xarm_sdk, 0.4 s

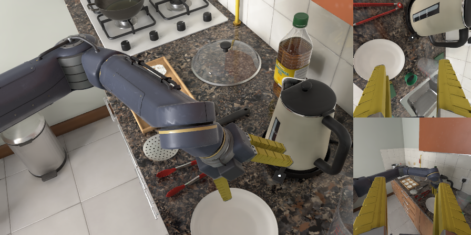R 376 47 492, 22 97 -7, 96 -23 -14, 110. L 710 312 181, 51 10 -85, 84 16 52, 110. Camera 606 -35 765, -6 66 -74, 99 -3 -11
right.set_servo_cartesian([376.2, 47.0, 491.6, -116.9, -81.1, 13.7])
right.set_gripper_position(849)
left.set_servo_cartesian([709.9, 312.3, 180.9, 148.7, -0.1, 101.2])
left.set_gripper_position(850)

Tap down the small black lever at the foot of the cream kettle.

finish()
